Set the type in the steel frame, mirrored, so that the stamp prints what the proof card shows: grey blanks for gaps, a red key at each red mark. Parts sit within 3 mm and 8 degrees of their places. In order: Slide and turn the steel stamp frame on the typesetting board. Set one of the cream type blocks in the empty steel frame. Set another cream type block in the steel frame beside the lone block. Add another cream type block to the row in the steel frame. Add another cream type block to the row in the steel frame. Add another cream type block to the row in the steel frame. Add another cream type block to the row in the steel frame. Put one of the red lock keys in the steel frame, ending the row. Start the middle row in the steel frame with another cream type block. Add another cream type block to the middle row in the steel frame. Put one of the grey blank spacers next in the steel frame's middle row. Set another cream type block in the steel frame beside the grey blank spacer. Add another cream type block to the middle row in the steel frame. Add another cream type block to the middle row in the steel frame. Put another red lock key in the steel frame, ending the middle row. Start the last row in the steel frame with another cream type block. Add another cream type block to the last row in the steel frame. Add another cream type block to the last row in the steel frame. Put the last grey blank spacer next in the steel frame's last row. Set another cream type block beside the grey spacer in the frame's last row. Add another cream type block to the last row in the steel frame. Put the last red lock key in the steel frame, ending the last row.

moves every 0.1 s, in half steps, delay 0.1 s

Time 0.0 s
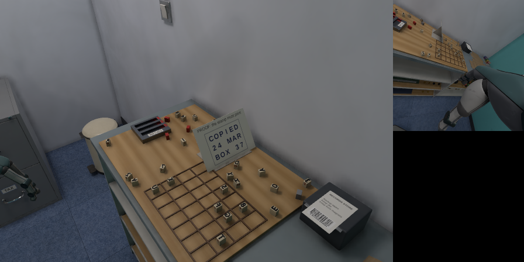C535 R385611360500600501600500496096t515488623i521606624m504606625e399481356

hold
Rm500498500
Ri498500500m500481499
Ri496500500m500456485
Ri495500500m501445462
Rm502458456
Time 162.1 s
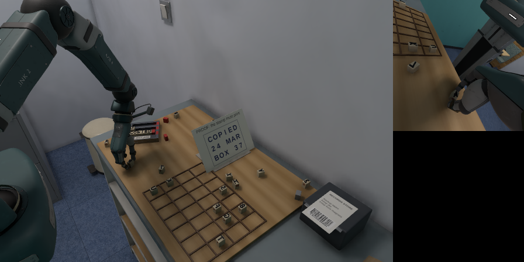C535 R432654430510599503462507408016t515525625i515568625m506544573e420530404

hold
Rt500501500
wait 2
R500482500501502498500
R498466499504508493500
R495462497509528478500
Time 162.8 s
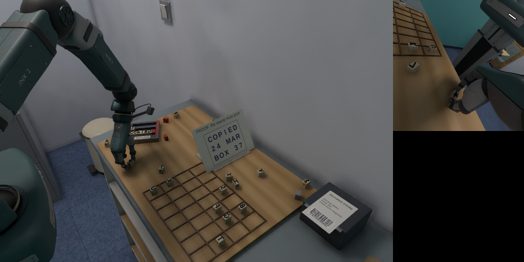C535 R432650430512599504460509409015t515526625i515568625m506544574e419526403

R490470494514552462500
R486480489521574454500
R486488484527588453500
R489492484528596459500
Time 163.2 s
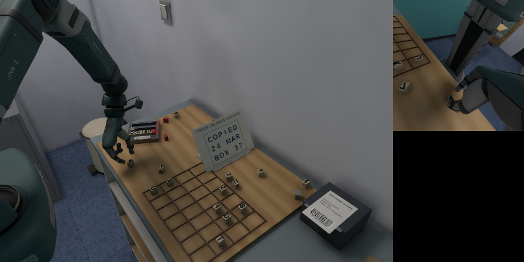C535 R431646429540592505433532433015t515526625i515568625m506544574e415516397

R491494485531600465500
R495496490531600472500
R498498492533602481500
R502500497535604486500
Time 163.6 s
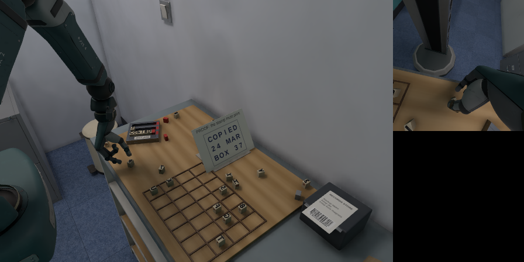C535 R429644425558580487419559500015t515526625i515568625m506544574e413509391

R504498500536604492500
R507498504536604499500
R508498505537604504500
R511498509539602510500
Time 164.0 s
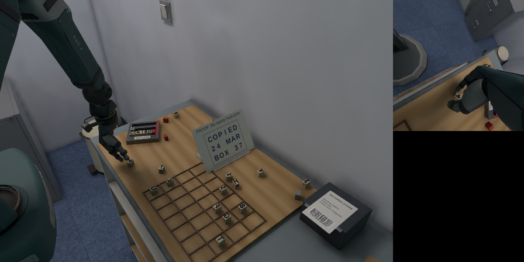C535 R430644425544584468448553567015t515526625i515568625m506544574e415505387

R512498510541600514500
R515498514540594518500
R515498517539586520500
R515502517535572520500
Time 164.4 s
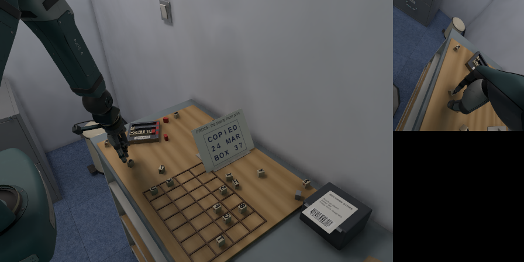C535 R432644428512596474504526596015t515526625i515568625m506544574e418503384

R512506510529556518500
R510508504522540514500
R504510498515524510500
R501508498507512504500
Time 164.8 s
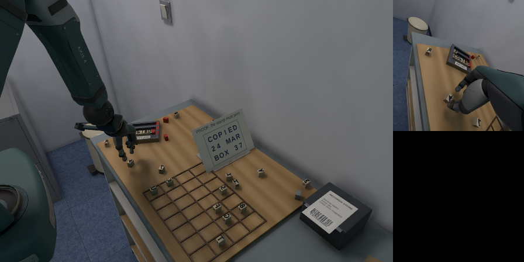C535 R433646430494599491538510592015t515526625i515568625m506544574e420506386

R501504498503504502500
hold
R501500498500500500500
hold
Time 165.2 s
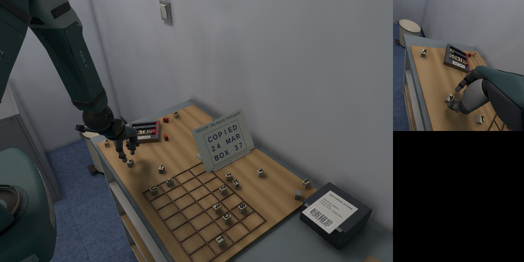C535 R433646430493600494541509591015t515526625i515568625m506544574e421506386

hold
R503510499
R505522496
R505528496
R501524498500498500500
